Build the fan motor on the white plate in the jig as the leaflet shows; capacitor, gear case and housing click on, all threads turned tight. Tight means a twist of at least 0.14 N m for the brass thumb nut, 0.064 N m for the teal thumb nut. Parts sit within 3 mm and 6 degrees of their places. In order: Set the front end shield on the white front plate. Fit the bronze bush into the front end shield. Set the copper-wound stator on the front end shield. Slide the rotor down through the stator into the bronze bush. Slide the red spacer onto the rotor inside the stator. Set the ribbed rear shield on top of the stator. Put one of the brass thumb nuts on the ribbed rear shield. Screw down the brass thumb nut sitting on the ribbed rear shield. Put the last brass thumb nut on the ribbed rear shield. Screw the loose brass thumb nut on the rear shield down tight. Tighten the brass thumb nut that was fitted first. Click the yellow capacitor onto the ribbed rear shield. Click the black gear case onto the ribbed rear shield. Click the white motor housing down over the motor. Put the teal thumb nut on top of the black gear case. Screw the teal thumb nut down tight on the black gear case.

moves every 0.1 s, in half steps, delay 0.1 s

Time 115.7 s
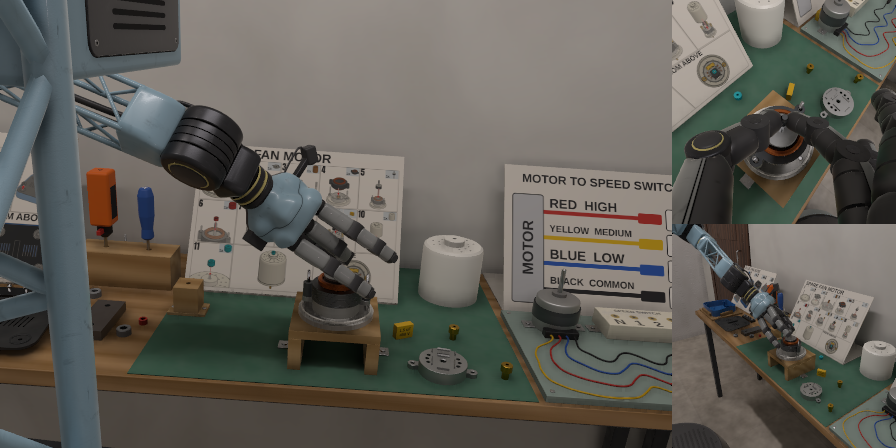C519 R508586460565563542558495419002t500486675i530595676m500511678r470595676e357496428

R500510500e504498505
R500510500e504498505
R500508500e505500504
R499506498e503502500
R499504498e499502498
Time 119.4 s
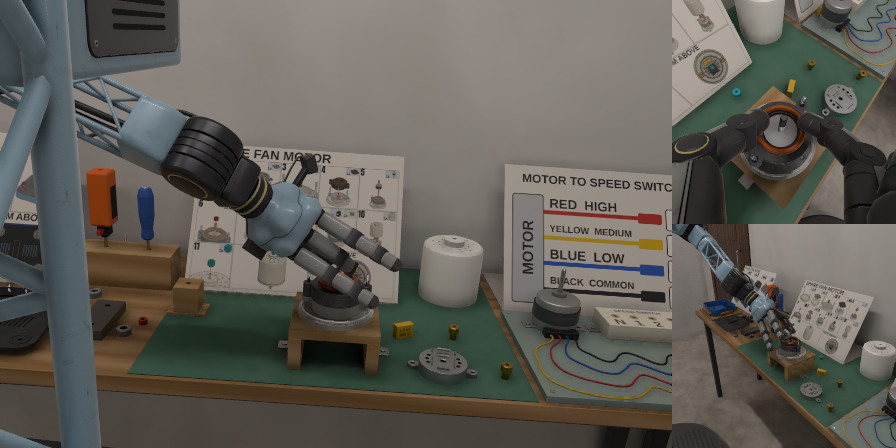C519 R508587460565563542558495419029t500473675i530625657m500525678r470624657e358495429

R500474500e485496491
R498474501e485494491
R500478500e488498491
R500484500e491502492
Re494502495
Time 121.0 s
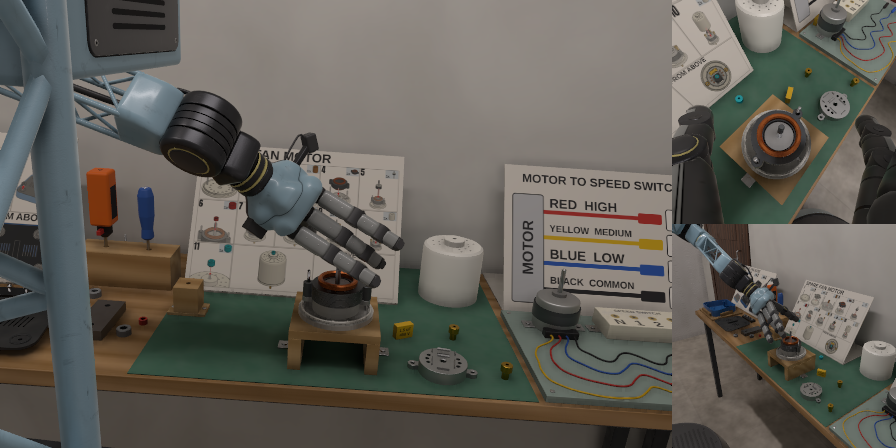C519 R508581460565563542558495419152t500410677i530625657m500590679r470624657e355495427

R498498501t500501499m500497500
R490494503498500501500t500505499m500494499e492494493
R478492504497502502500t500509499m500491499e483488485
R469496506498502504500t500510499m500490499e475484481
R462500506496502505500t500510500m500490500r500500499e474486477
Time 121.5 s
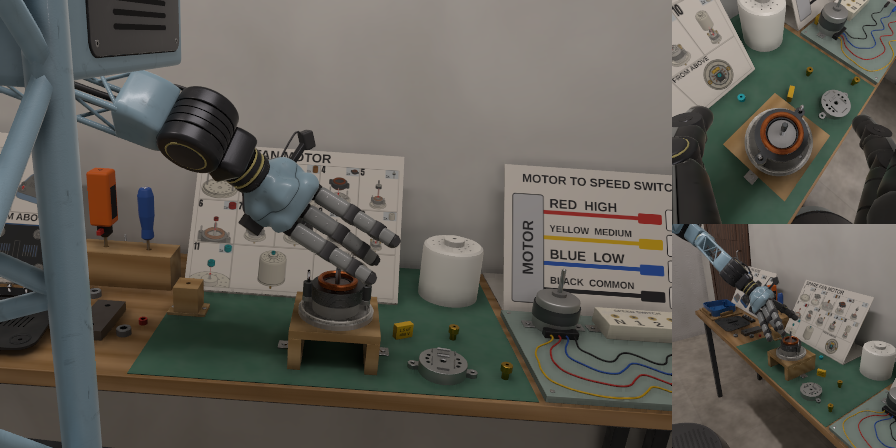C519 R504579460564565541558495418143t500416676i530625657m500582678r470624657e352493424

R458504507495502506500t500508500m500490500e472480476
R455506510495502509500t500507500m500490500e475474481
R453508511494502512500t500506500m500489500e485460494
R453510511493502510500t500506499m500489500e492440506
R452510509493502510500t500507499m500489500e499424516
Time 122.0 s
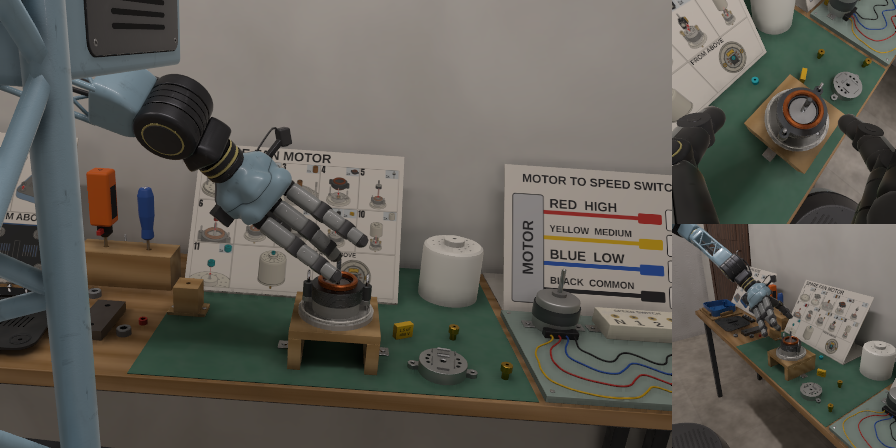C519 R493581462560571537557496418115t500427676i530625657m500566678r470619662e346484420

R452512509493502513500t500508499m500489500e504418522
R453512508491504515500t500508500m500488500e514422525
R455512510491504515500t500509500m500488498e519416528
R453514511491504515500t500509500m500488493
R453514511492504516500t500509500m500489488
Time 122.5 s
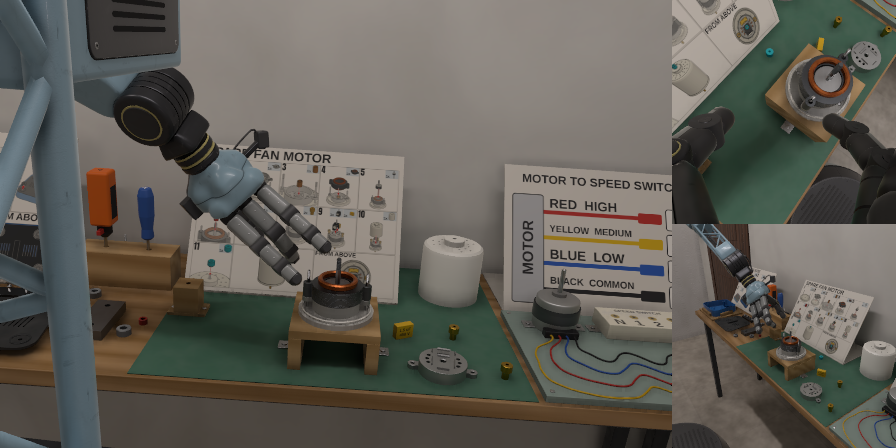C519 R480584465552580531555496417086t500438676i530625657m500548677r470619662e349464426

R455514510492504516500t500509500m500490485
R453514508492504516500t500509500m500496492
R452516509489502516500t500510496m500497494
R455516510489502516500t500511491
R455518510492504516500t500511486
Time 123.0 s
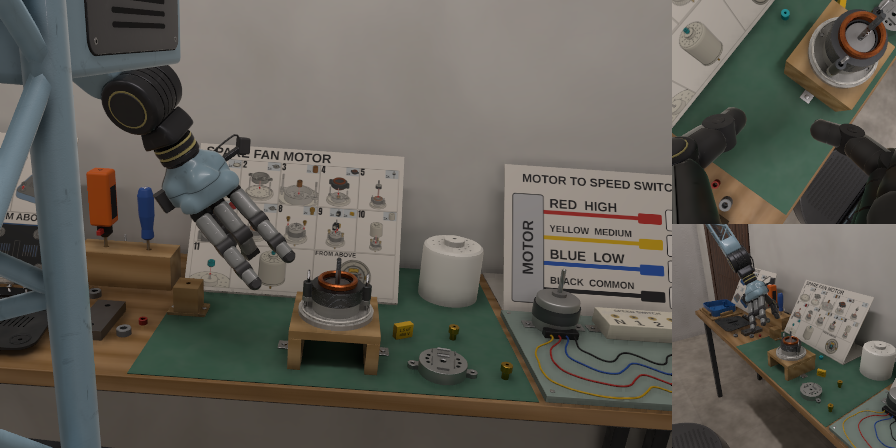C519 R467588467542588523553497415060t500452674i530625657m500535661r470619662e359445433

R455518510492504516500t500510487m500499499e572428538
R453518508491504517500t500508497i500499501m500492497r500504497e582428541
R456518511491504517500t500496504i500500499m500501500r500505495e586434540
R456520509491504517500t500498500m500502501
R455520510492504516500t500499496i500501499r500503497
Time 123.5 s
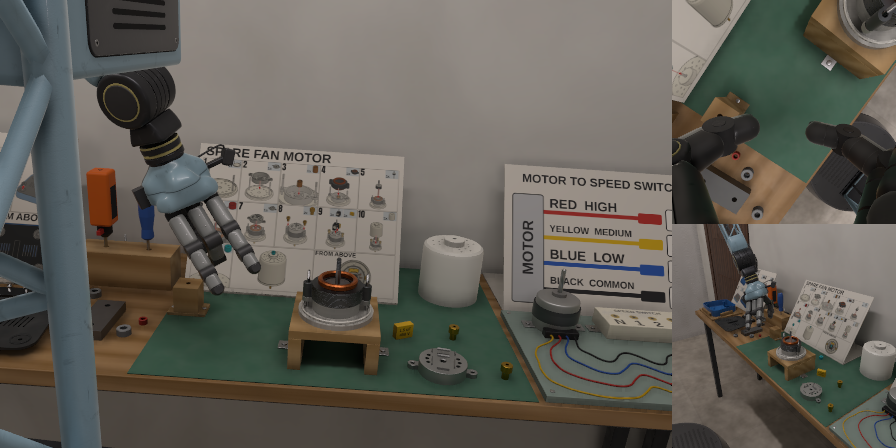C519 R454593469530594515550498413047t500462664i530623658m500532659r470622659e377429442

R456520509492504516500i500503497
R456522509492504516500i500503497
R458524507492504516500t500501498i500504496
R456524509492502516500
R458526507494502515500
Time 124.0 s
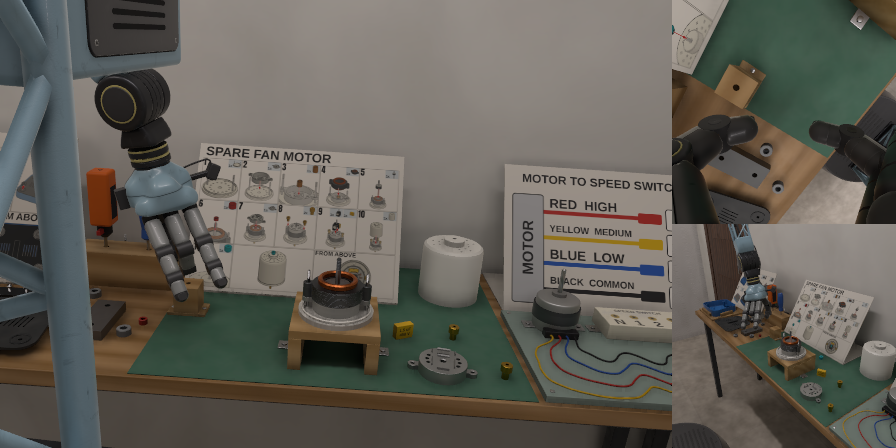C519 R442599472518598508547498412048t500463659i530621661m500534660r470625657e401421451

R459528509494502515500
R458530507494504515500
R462530509495504514500
R466532506497502512500
R468534504496502511500
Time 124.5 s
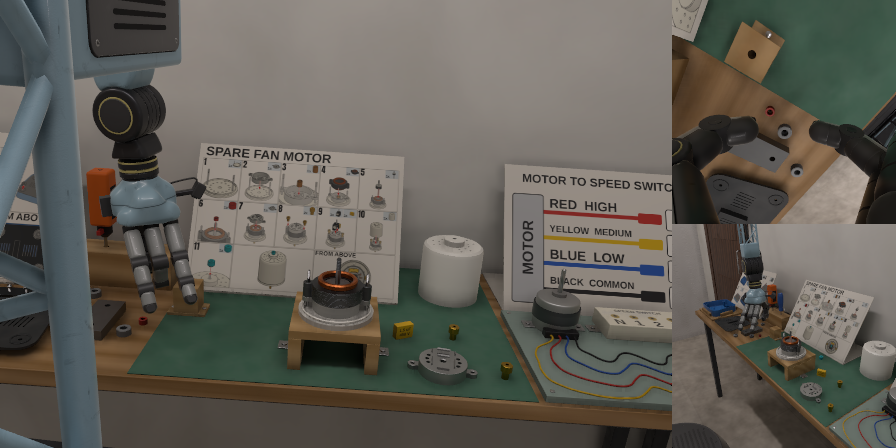C519 R431607474507600503545499411048t500464658i530621660m500534660r470625657e425424458

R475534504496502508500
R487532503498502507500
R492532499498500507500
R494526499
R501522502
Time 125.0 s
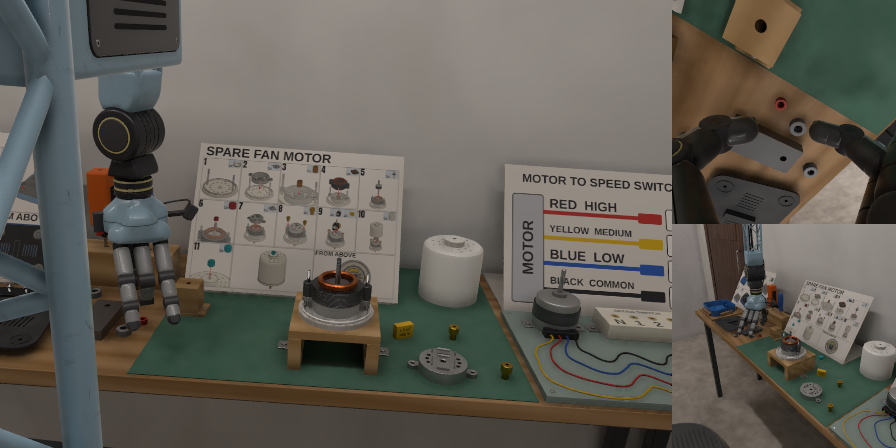C519 R426615475501600500544499410048t500464658i530621660m500534660r470625657e437433461

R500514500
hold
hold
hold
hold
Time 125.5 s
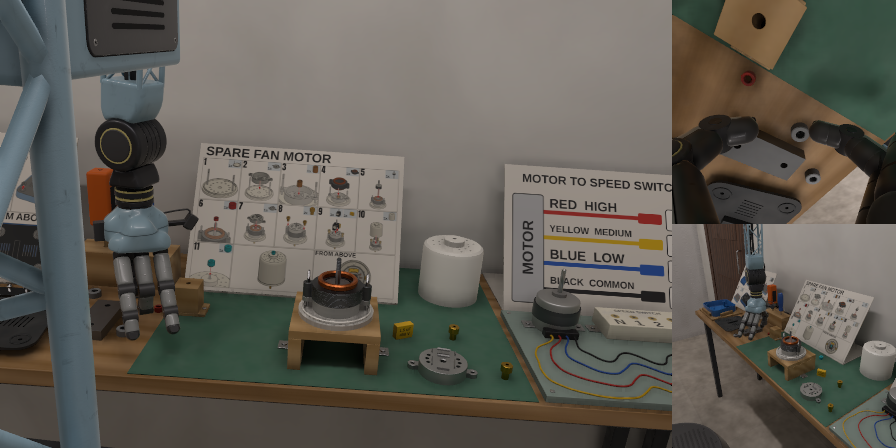C519 R427618475501600500544499410048t500464658i530621660m500534660r470625657e436434462

hold
R502494509498510504500i500504497m500499500e546500500
R505486516496520505500t500504500m500495500e593500499
R509482521495524506500e608500495
R510484525493526508500m500495500e608510493
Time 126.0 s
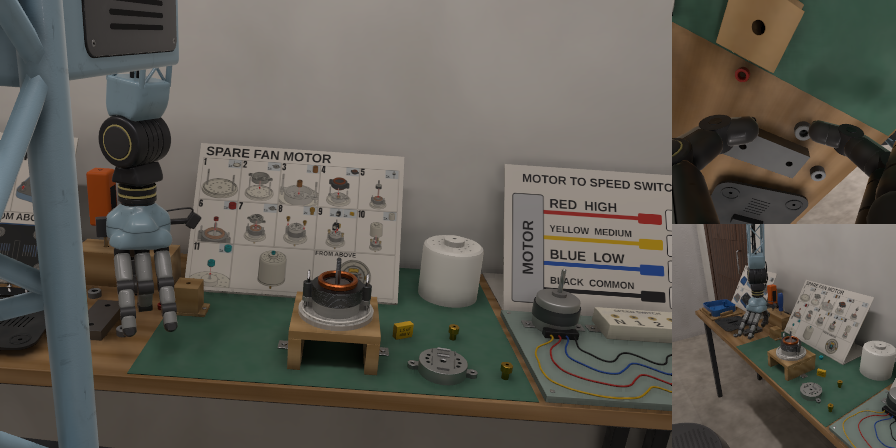C519 R427616477498600498536499407044t500465658i530624658m500532660r470625657e449434461

R506490531491532512500t500503500e615520489
R508494534491538515500t500504499i500499501m500496498r500499501e620530486
R513500540492544516500t500501500i500500499m500499500r500501500e619540481
R514508545493548518500t500501500i500500499
R511518537495540516500i500501499m500501501
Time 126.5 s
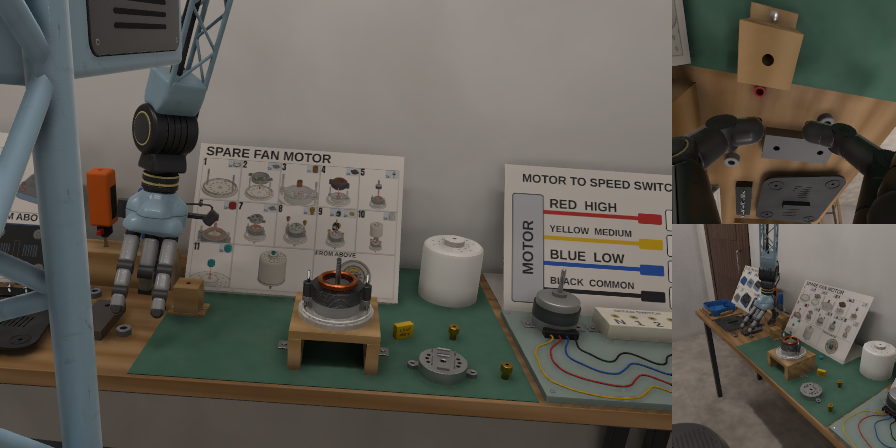C519 R429614486486599493503494400035t500469658i530624658m500527659r470625656e478442458

R508526524499528511500r500499501
R503522510500514507500
hold
hold
R500500500
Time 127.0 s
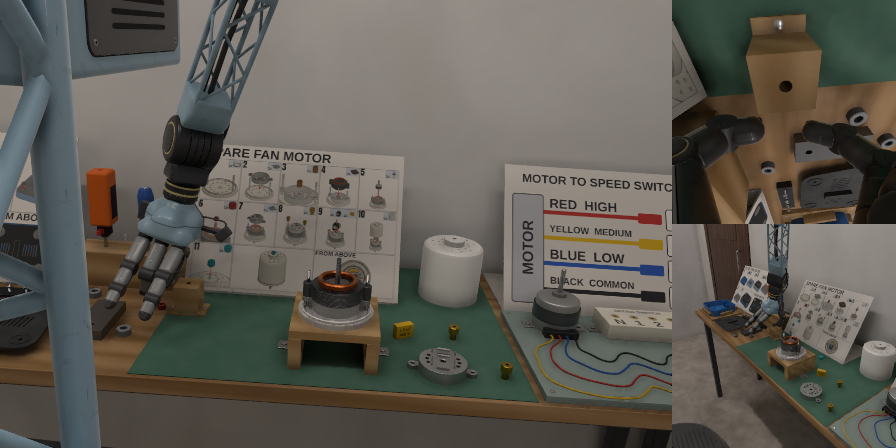C519 R431618490478597495486491401035t500469658i530625656m500528660r470624657e485449456

Rt500501500m500499500
R500504500t500505500m500496500
R500508500t500504499i500498502m500495498r500499500
R500512500t500501500i500500501m500499500r500500499
R498512501t500502500m500499500r500501499
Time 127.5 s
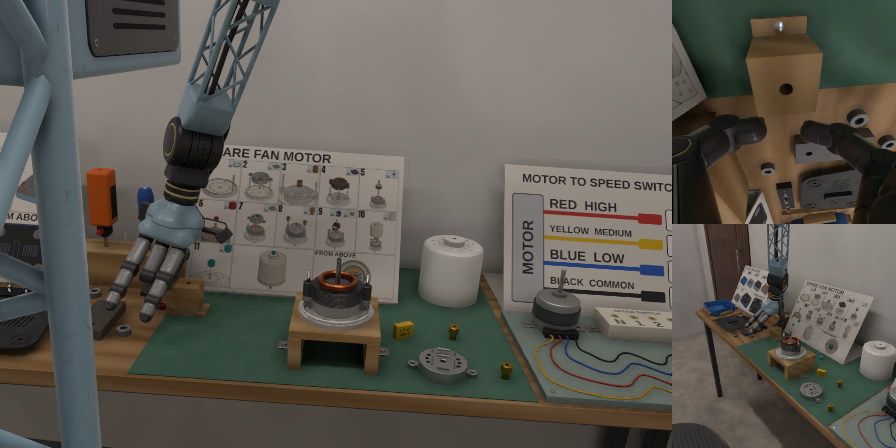C519 R431620490478597495486492401028t500473658i530624657m500524659r470623658e485450457

R500510500t500503498i500498502m500492497r500499501
R500510500t500510495i500495504m500482492r500495504
R500512500t500499500i500501499m500500501r500501500
R500512500t500499502m500507504
R500512500m500510505
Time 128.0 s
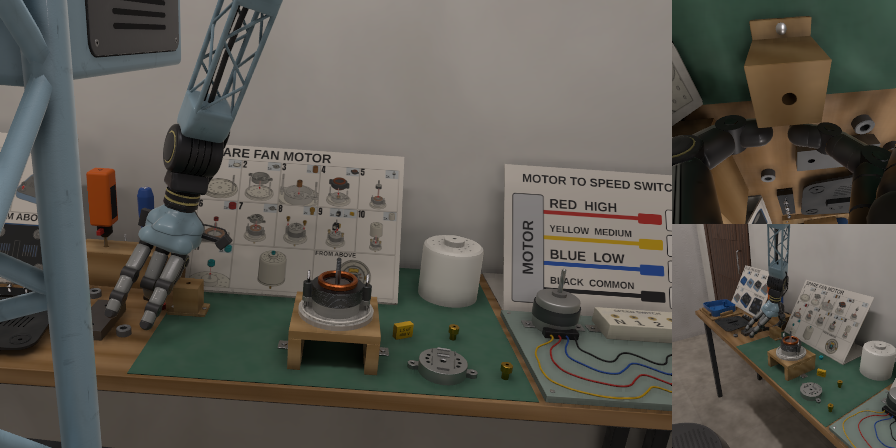C519 R430623490478597495486492401016t500477656i530623659m500516657r470622659e485453457

R500510500r500501499
R500510500t500499500
R500510500
R500512500
R500510500
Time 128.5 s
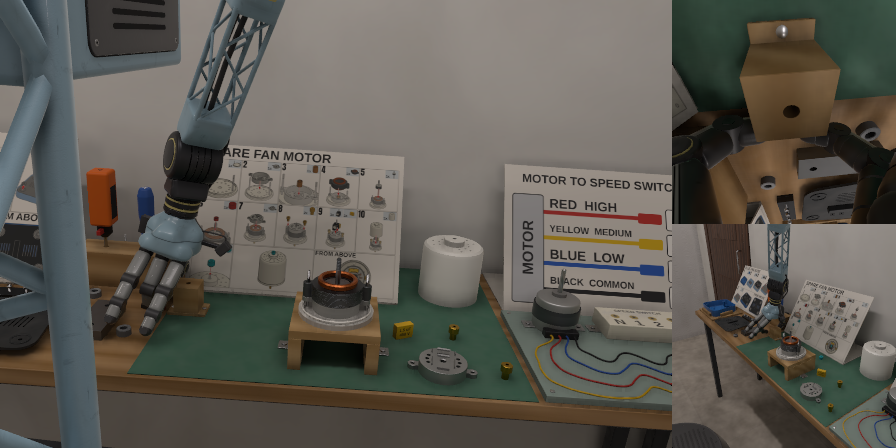C519 R430626490478597495486492401025t500474658i530625657m500523660r470624657e485456457

R500506500
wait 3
R502502499
hold
R499504498
hold
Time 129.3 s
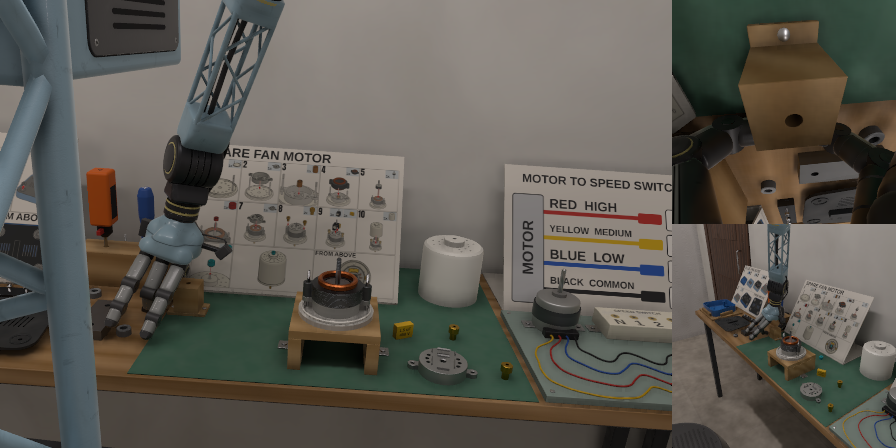C519 R430627490478597495486492401025t500475657i530625657m500523660r470624657e484457458

R499502498499500498500t500499501
hold
Rt500499502
hold
Rt500502501m500497500
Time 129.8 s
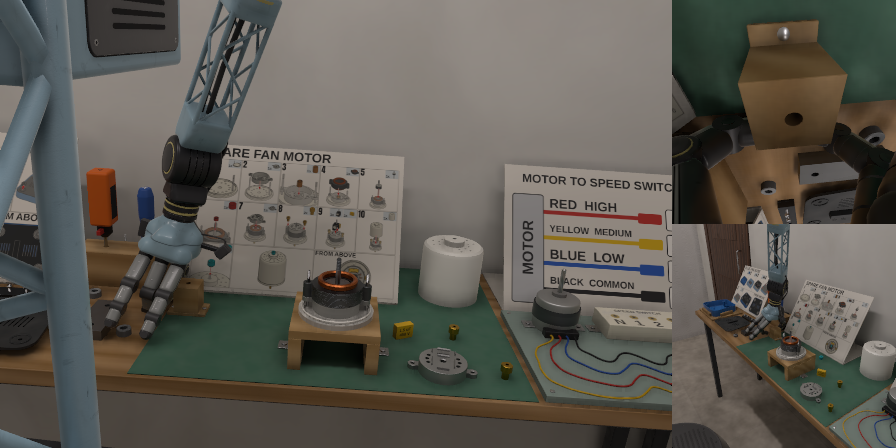C519 R430627490478598495486492401025t500475658i530625657m500523660r470624657e483456458

Rt500505500m500495500
Rm500495500
Rm500495500
Rt500503500m500495500
Rm500495500
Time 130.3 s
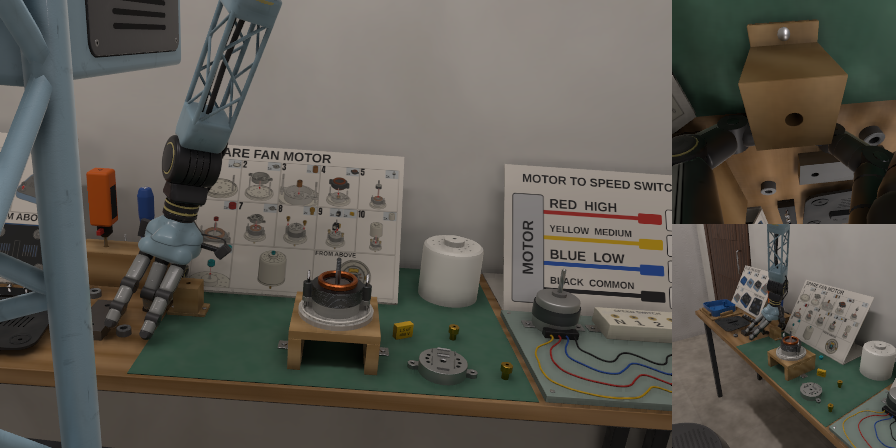C519 R430627490478598495486492401014t500479657i530625657m500517660r470624657e483456458

Rt500503501m500495500
Rt500503501m500495500
Rt500499500m500498499
Rt500501499i500497503m500496497r500496504
Rt500502498i500493506m500495496r500493506
Ri500493506r500493506
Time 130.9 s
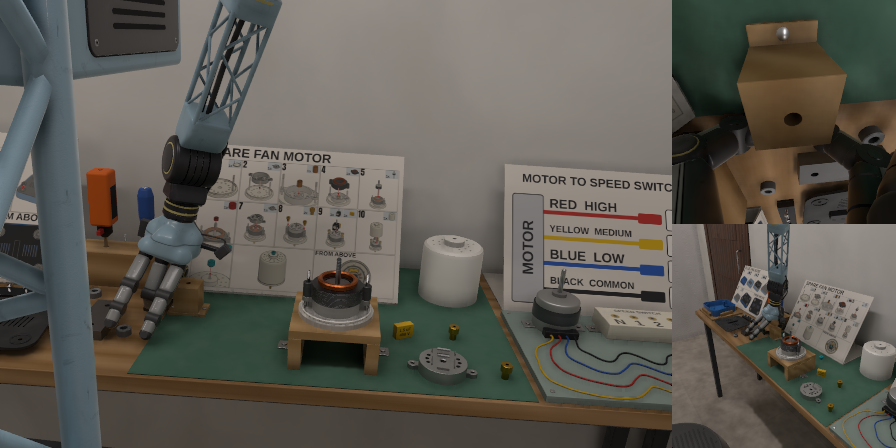C519 R430627490478598495486492401009t500481657i530622659m500513660r470622660e483456458

Rt500504499i500492506m500495498r500492506
Ri500492506r500492506
Rt500503500i500492506m500496499r500492506
Rt500502499i500492505r500492505
Ri500494504r500493504
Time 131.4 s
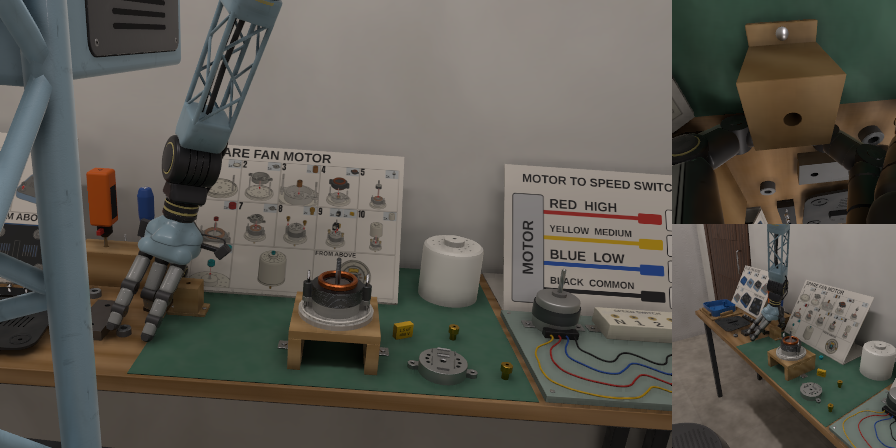C519 R430627490478597494486491401008t500481657i530613666m500513660r470610668e484456458

R500498500
R503494500i500494504r500495503
R503490498
R501486492503498500500
R497484482503490500500
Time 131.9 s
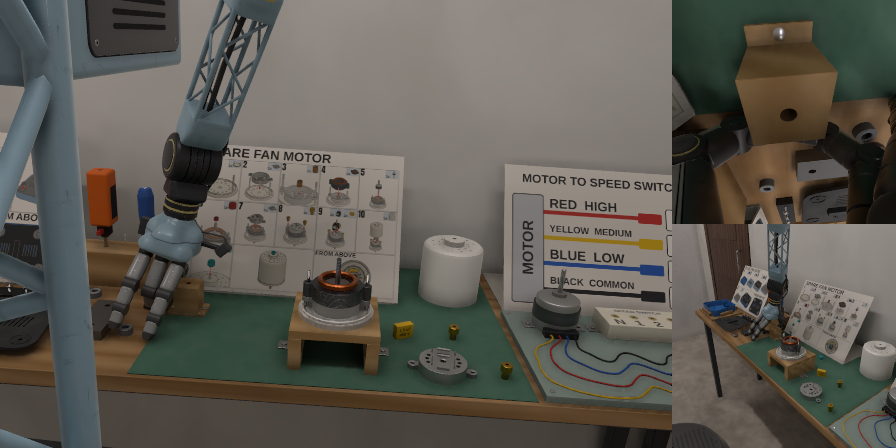C519 R431625489478597495487492401008t500481657i530607670m500513660r470604672e484454457

R493488468500478500500
R492492450500466500500
R496496440500456500500
R506498432500450500500
R517500427498452501500
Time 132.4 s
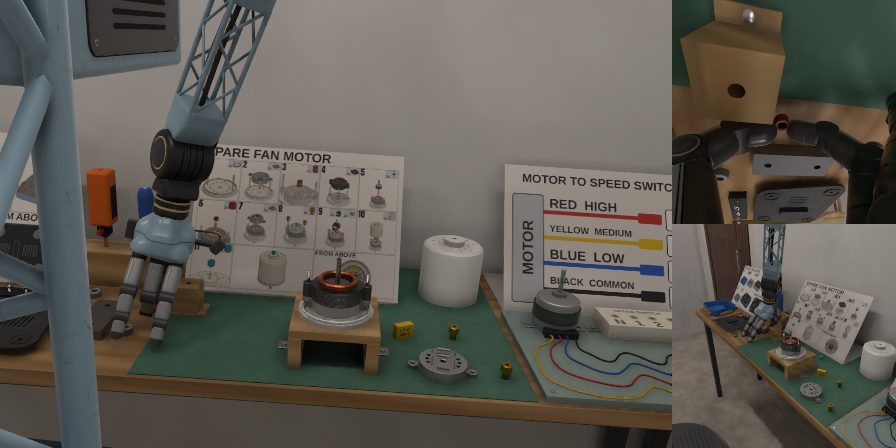C519 R430623476481598489519492402008t500481657i530607671m500513660r470603672e484451457

R529500430498460501500
R542502437500470500500
R547504449500482500500e536498485
R546508462497492500500e548508481
R540508474e542510483
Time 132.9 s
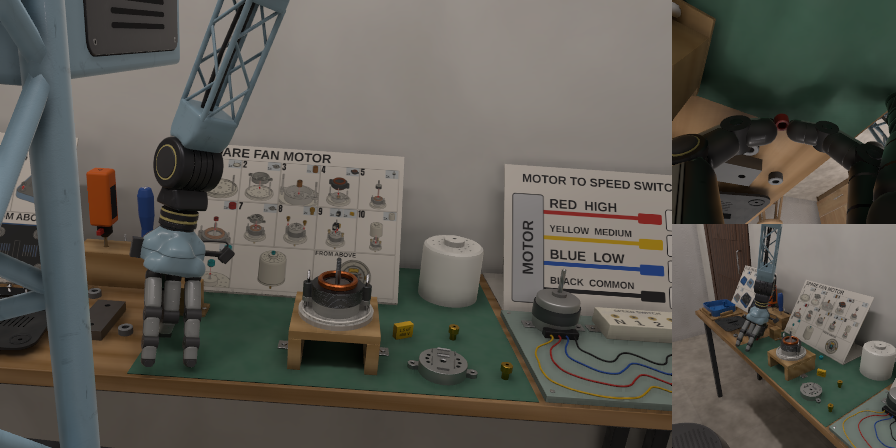C519 R440624461484598484542492410008t500481657i530607671m500513660r470603672e492450454

R526508488e523508490
R512508496e514508495
R506508501e506508498
R504506502e498504501
R502506499t500503499i500498501m500495497e498502501
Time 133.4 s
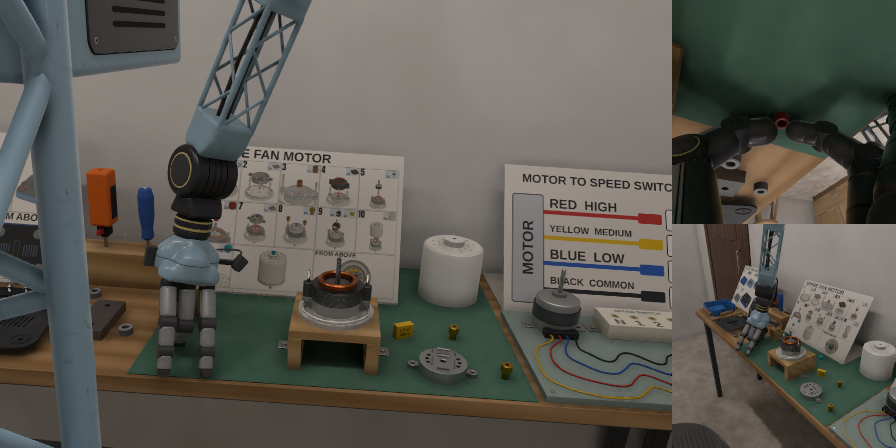C519 R444626459484597483542491410007t500481657i530607670m500512660r470603672e495451452

Ri500496502m500494497r500497502e498502501
Ri500495503m500494498r500495502
Ri500493504r500495502
Ri500493504r500496502
Rr500497502
Rt500502499i500496502m500497498r500498501
R500504500t500501500i500499500m500499500r500501499
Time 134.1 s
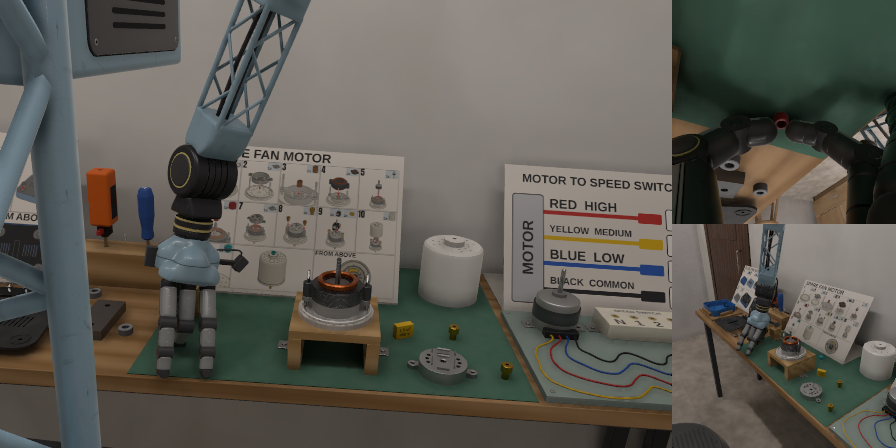C519 R445626459485597483542491410007t500481657i530606671m500512659r470596676e495451453

R500502500t500499500i500501500m500501500
hold
R500500500t500498500m500502500
Rt500498500i500499500m500502500
R500496500503500500500t500495500i500501499m500505500
R500492500504500499500t500493500i500507495m500510500r500512494
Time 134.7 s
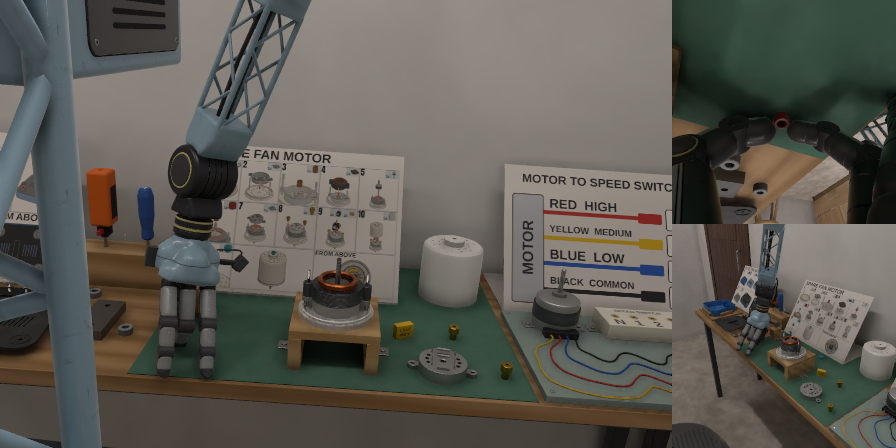C519 R445626459485597484542491410012t500479657i530607670m500514659r470598674e494451453

R500490500506500495500t500490501i500512491m500512501r500516491e457472516
R502492499508500491500t500493501i500513490r500516490e416460529
R499490498510500490500t500497500i500510492r500515489e381452536
R499492498508500491500i500506495m500502500r500511491e363456535
R499496496505500494500i500504497r500508494e356472530
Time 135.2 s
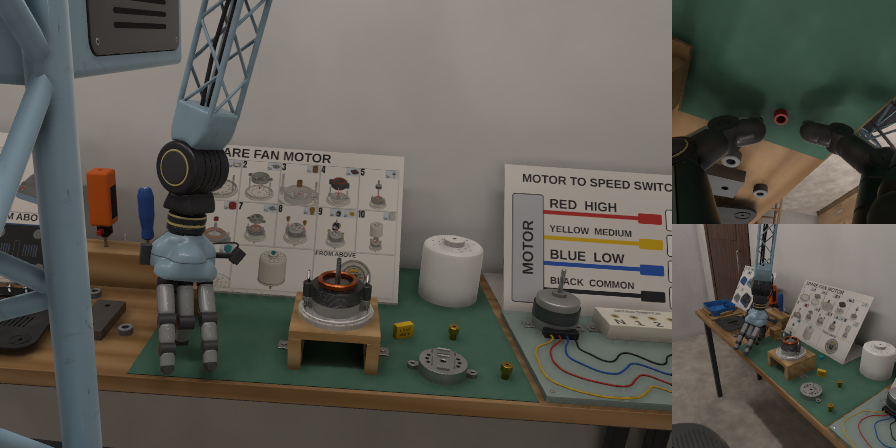C519 R445623459491599491541496409032t500471657i530622659m500526660r470621660e472441459

R503496500506500495500e359480523
R502496503506500495500e365486515
R502496499504500495500e371496509
R502496499504500495500e374502504
R500496503507500492500
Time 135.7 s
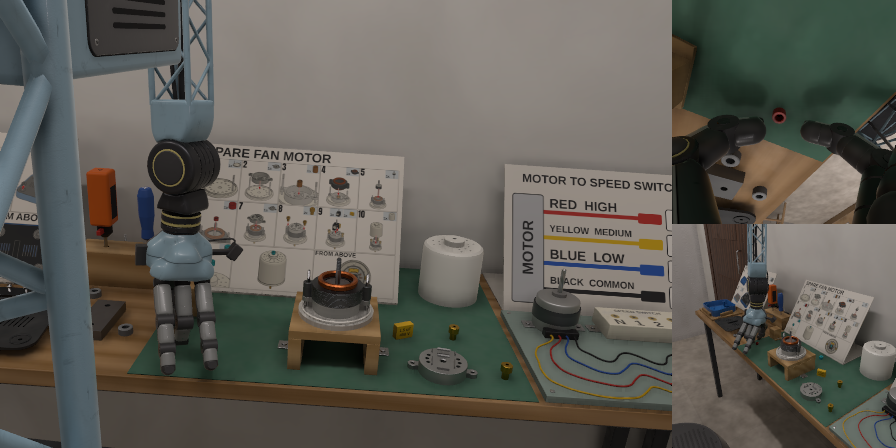C519 R445622459494600495541498409032t500471657i530625657m500526660r470624657e438438463

R501498502508500491500
R501498502510500490500
R502498503
hold
hold
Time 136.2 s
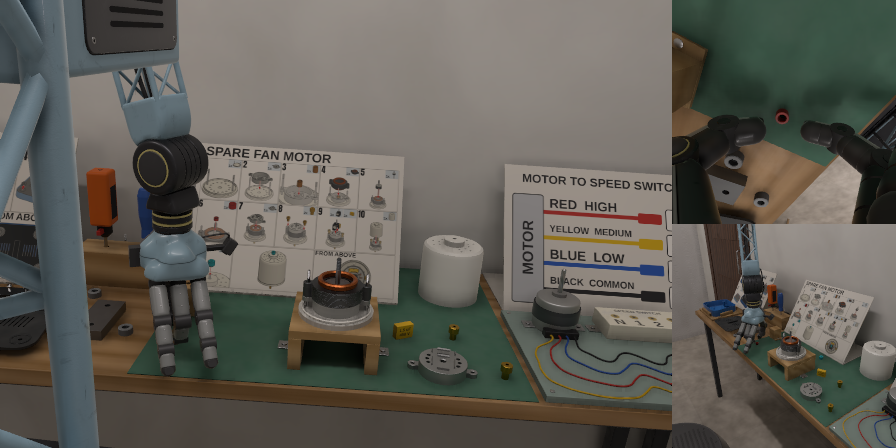C519 R445622460499600501541501409032t500471657i530625657m500526660r470624657e417441461

hold
hold
hold
R499502498
hold
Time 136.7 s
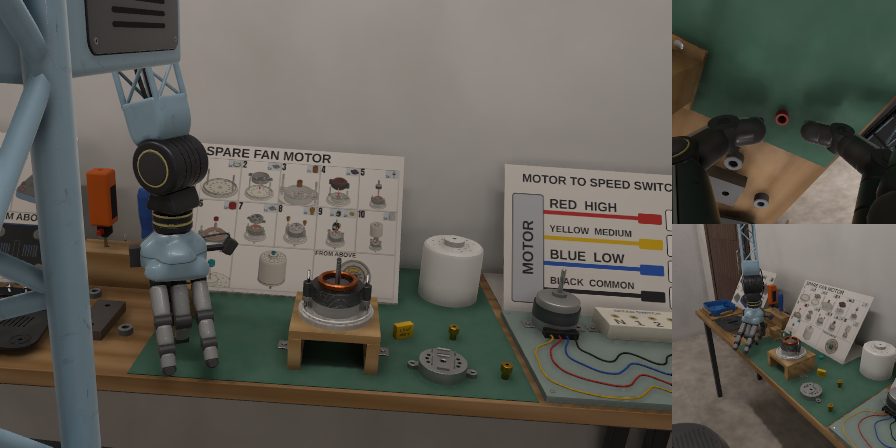C519 R445622460499600501541501409032t500471657i530625657m500526660r470624657e416441461

R499500498
hold
hold
R501506502t500502500m500499500
R501512502m500497499
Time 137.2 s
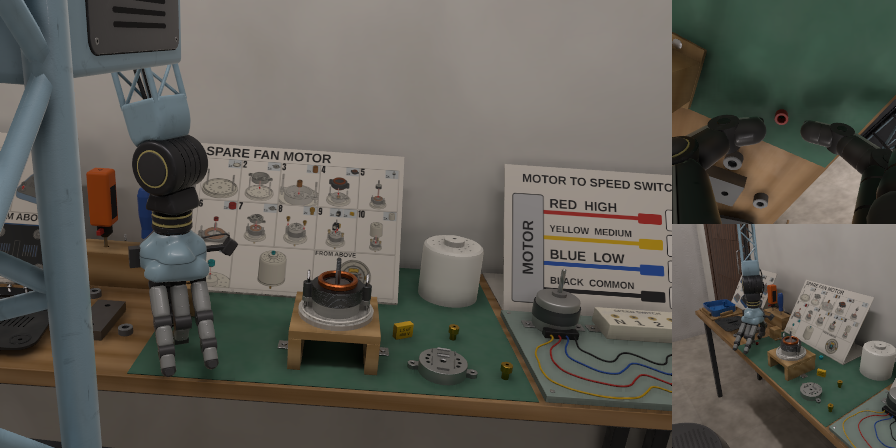C519 R445623460499600501541501409032t500471657i530625657m500526660r470624657e416442461

R501514502497502500500t500507498i500497502m500490496r500497503
R500514503t500502500i500500499m500498500r500500499
R502514503t500504499i500499501m500493498r500498501
R500512500t500499501i500502498m500503502r500502498
R498508501i500501499e501506502
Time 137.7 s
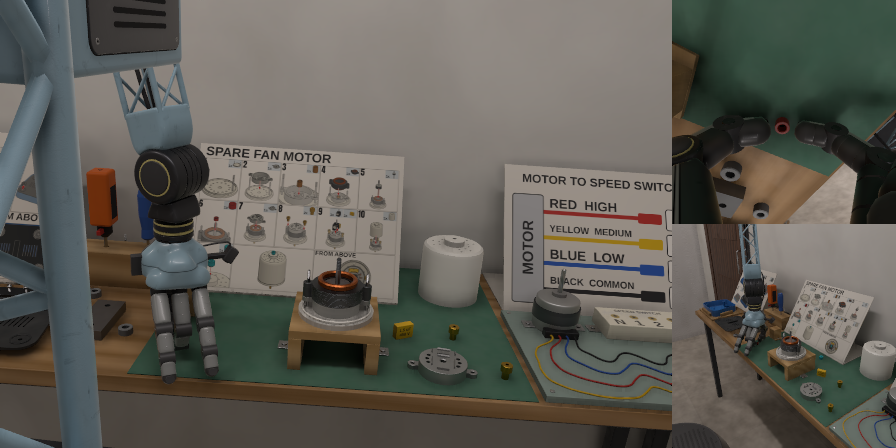C519 R445626460500600500540500408020t500476657i530625657m500519658r470623658e419445462

Re503504500
Ri500505496
Ri500505496
Rm500501500
Ri500502498
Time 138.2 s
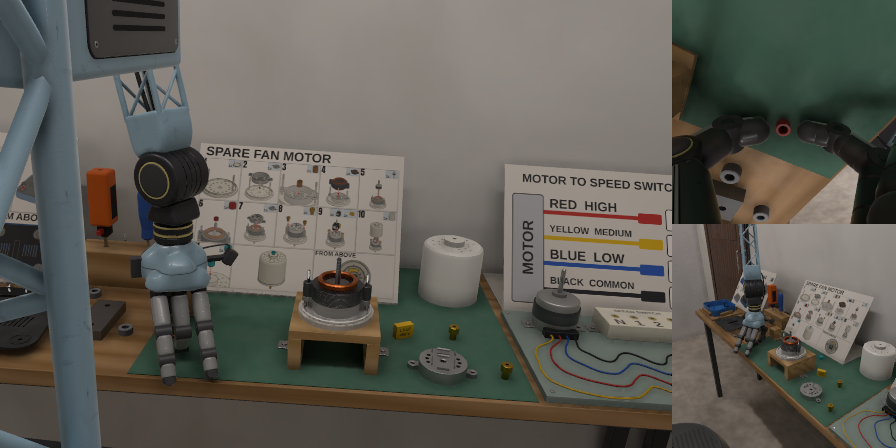C519 R445627460500600500540500408025t500474658i530624657m500523660r470625657e419445462

hold
hold
hold
R503500500
hold
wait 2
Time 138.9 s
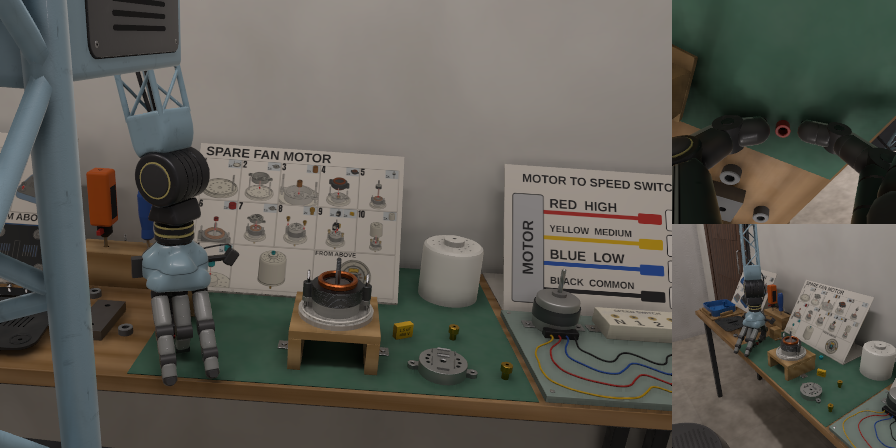C519 R445627460500600500540500408026t500474658i530625657m500524660r470625657e419445462

hold
hold
R500502500
hold
R500502500
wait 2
Rt500502500m500498500
Rt500505500m500495500
hold
Rt500504500m500495500
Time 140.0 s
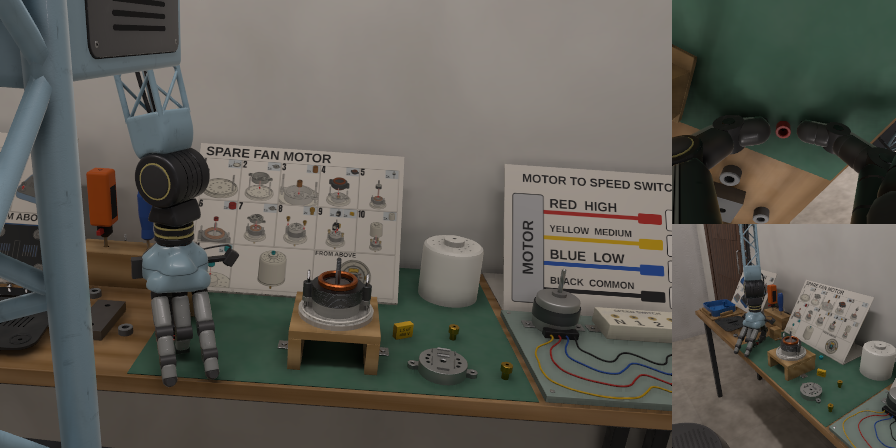C519 R445627460500600500540500408021t500477658i530625657m500521660r470625657e419446462

Rt500503500m500495500
Rt500503500m500495500
Rt500503500m500495500
Rt500504500m500495500
R500502500t500500499i500499501m500498499r500499501
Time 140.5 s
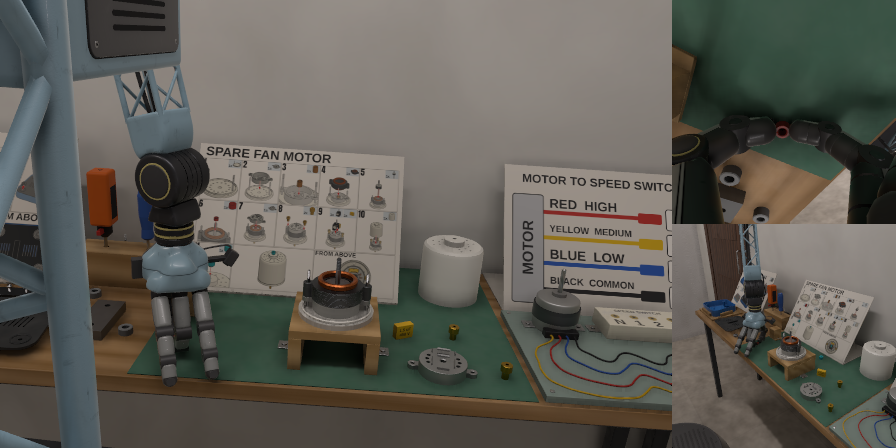C519 R445627460500600500540500408010t500481658i530625657m500514661r470625657e419446462

Rt500501498i500495504m500496497r500495505
Rt500502498i500493506m500495496r500493506
Rt500503499i500493506m500494498r500493506
Ri500492506r500492506
Ri500492506r500492506
Ri500492506r500492506
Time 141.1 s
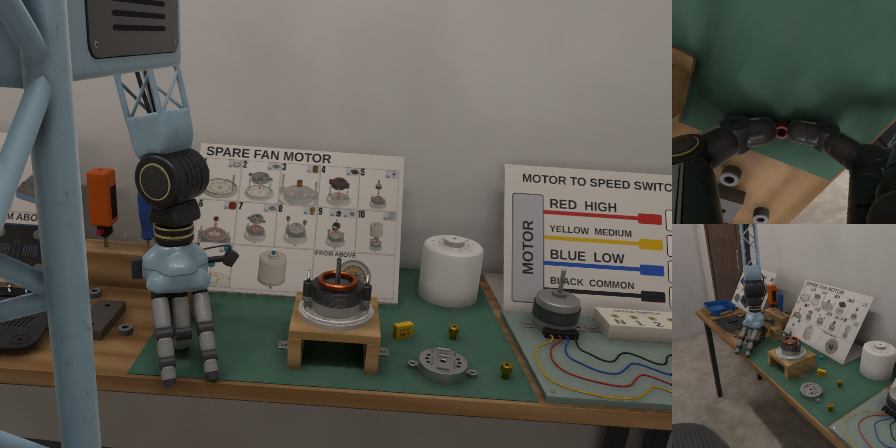C519 R445627460500600500540500408009t500481657i530618662m500513660r470615665e419446462

Rt500504499i500492506r500492505
Rm500495497r500492505
hold
Ri500492506r500493504
hold
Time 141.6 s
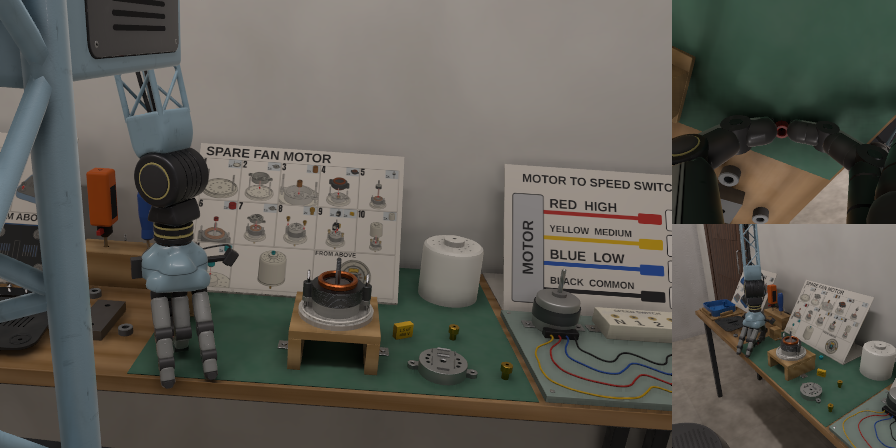C519 R445627460500600499540499408009t500481658i530616664m500513660r470605671e420445462

hold
R500490503
R500478503
R504464502i500494504
R510454500503500500500
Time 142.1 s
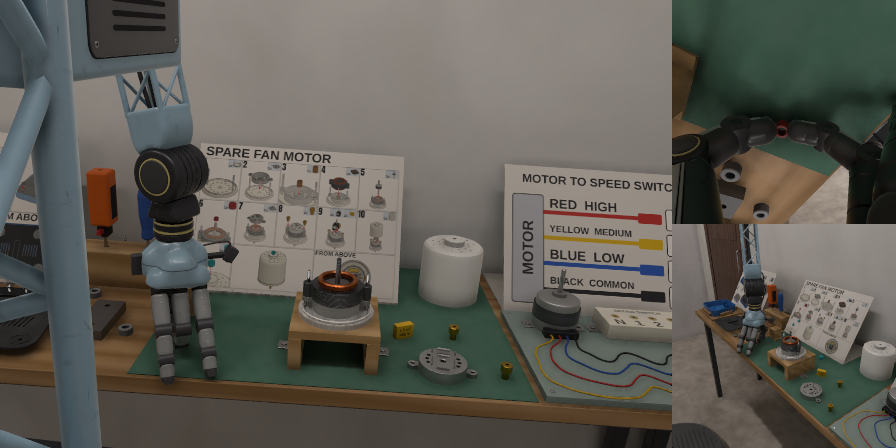C519 R445624460500600500540500408009t500481658i530610669m500513660r470601674e420441462

R524444499503500500500i500497502r500498501
R536438500504502502500i500497502
R553434500
R564432498502502503500e571432488
R576434500505502504500e582434485
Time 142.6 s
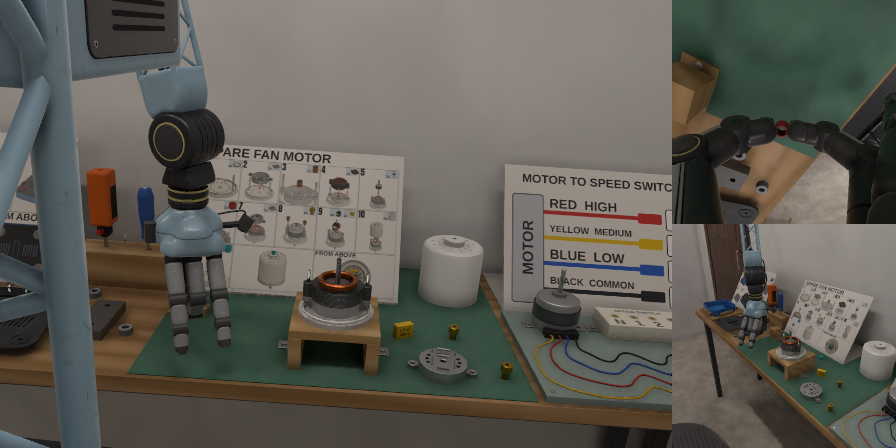C519 R455608460499600503539503408009t500481658i530605672m500513660r470599675e428425459

R583438499505502504500e582440482
R587442498505504504500e585446480
R590444502505504504500
R592450502505504504500
R594454501504502502500
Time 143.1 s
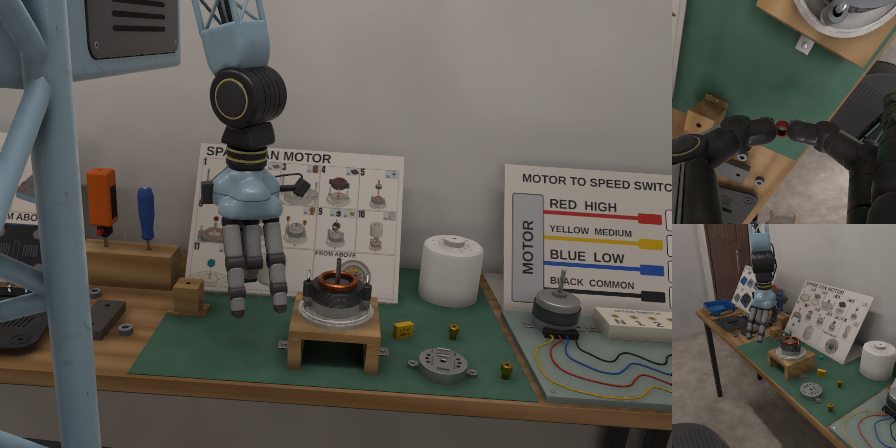C519 R477592461496600508537509407009t500481658i530605672m500513660r470599675e450411453

R596456500504502502500
R597460501504502502500
R594468501504502502500
R587478501504502502500
R563494500503502500500
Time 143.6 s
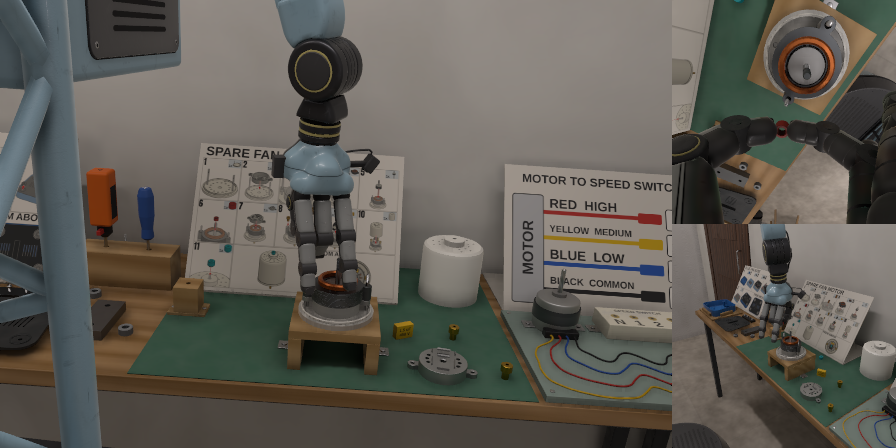C519 R502582461495599512535513407009t500481658i530605672m500513660r470599675e467405447

R541510501
R517512502
hold
hold
hold
